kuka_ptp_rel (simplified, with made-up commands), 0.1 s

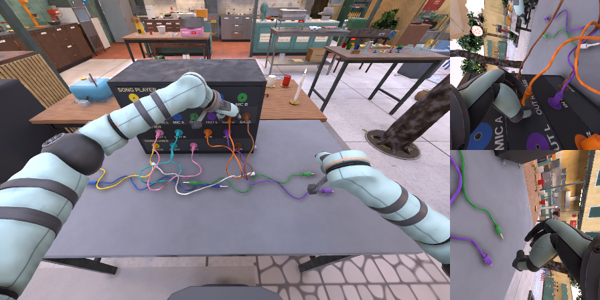R joints 34 58 -20 132 68 -133 79, 474 -335 118, 7 -53 -84, 100 4 6, 14, tips 14 21 91, 14 58 92, 5 37 62. L joints 88 36 -55 77 96 -61 -26, 644 -19 202, 53 -4 -85, -1 100 -5, 4, tips 14 -26 91, 16 -48 92, 6 -38 53. Torso joints 199. Base. Head 0 35. Camera 175 -1 521, 70 0 -71, 0 -100 0

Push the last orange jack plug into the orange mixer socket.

R: GRIP(13.8)
L: PTP_REL {A1 0.04, A2 -0.23, A3 0.08, A4 -0.61, A5 0.19, A6 0.00, A7 -0.51}
L: GRIP(0.0)
L: SET_index({index_x 0.3, index_y 1.1, index_z -0.1})
